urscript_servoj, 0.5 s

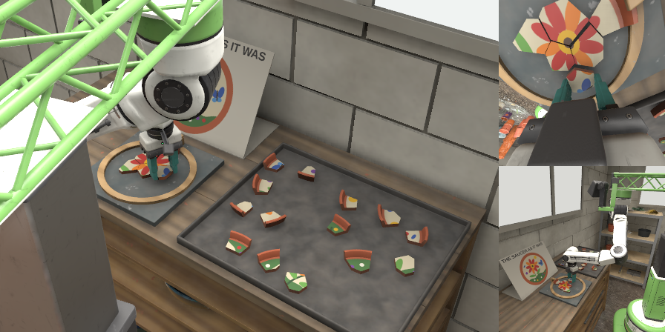R joints -100 58 108 102 -55 -82 -61, 624 227 898, 0 0 -100, 78 -62 0, 45. Torso joints 594. Base. Camera -504 -438 1970, 72 27 -63, 36 -93 1
servoj([-1.7489, 1.0203, 1.8775, 1.7803, -0.9585, -1.4257, -1.0629])
rq_move(132)
set_torso([0.594])
set_base([0.000, 0.000, 0.0000])

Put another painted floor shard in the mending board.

servoj([-1.7410, 1.0092, 1.8810, 1.7591, -0.9494, -1.4141, -1.0566])
rq_move(159)
set_base([0.000, 0.000, -0.0001])
